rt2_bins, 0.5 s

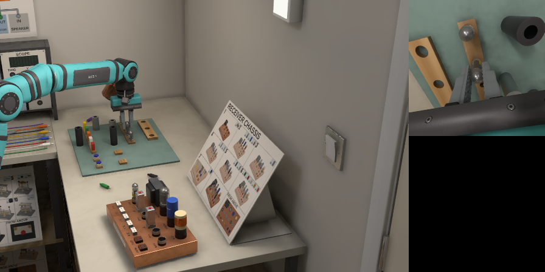R 733 -384 58, 0 0 -100, -42 91 0, 18. Base. Camera -1236 -869 948, 90 8 -42, 9 -100 0

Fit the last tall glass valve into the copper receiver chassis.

0 124 127 159 128 128 128 228 128 128 128
